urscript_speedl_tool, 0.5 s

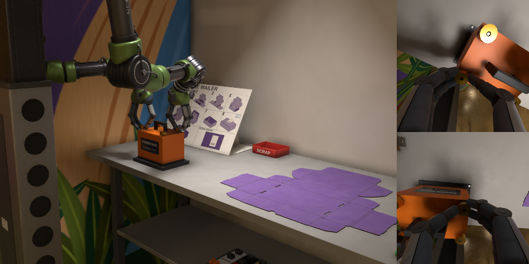R -70 338 1572, 2 100 0, 82 -1 -58, 14, tips 0 -16 143, 12 15 146, -12 16 145. L -215 340 1605, -1 100 0, 92 1 -39, 14, tips 0 16 144, 12 -15 146, -12 -16 146. Base. Camera 1285, 0 22 98, 100 -1 0

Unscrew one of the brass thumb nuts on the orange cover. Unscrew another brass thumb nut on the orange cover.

speedl(in_tool([0.001, -0.002, 0.000, 0.00, 0.00, -0.04]), a=5) # right
rq_move(254) # right
set_thumb([0.000, 0.000, 0.000]) # right
set_index([0.000, 0.000, 0.000]) # right
set_middle([0.000, 0.000, 0.000]) # right
speedl(in_tool([0.001, 0.001, 0.000, -0.01, 0.00, -0.04]), a=5) # left
rq_move(254) # left
set_thumb([0.000, 0.009, 0.004]) # left
set_index([0.000, -0.003, 0.003]) # left
set_middle([0.000, -0.005, 0.001]) # left
set_base([0.000, 0.000, 0.000])
